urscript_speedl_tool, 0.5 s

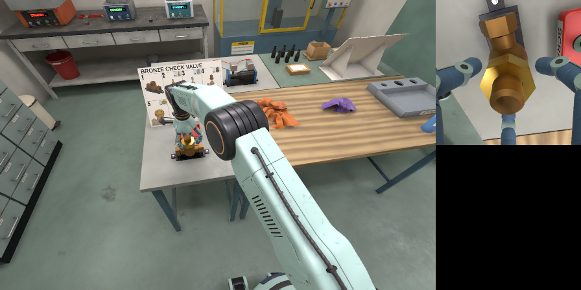R -134 634 541, 1 100 -1, 55 0 84, 67, tips 0 -41 147, 36 21 147, -36 21 146. Camera 1534, 0 77 63, 100 0 0

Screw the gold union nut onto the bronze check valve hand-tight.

speedl(in_tool([0.001, 0.000, 0.001, 0.00, 0.01, -1.99]), a=5)
rq_move(134)
set_thumb([0.000, 0.000, 0.000])
set_index([0.000, 0.000, 0.000])
set_middle([0.000, 0.000, 0.000])
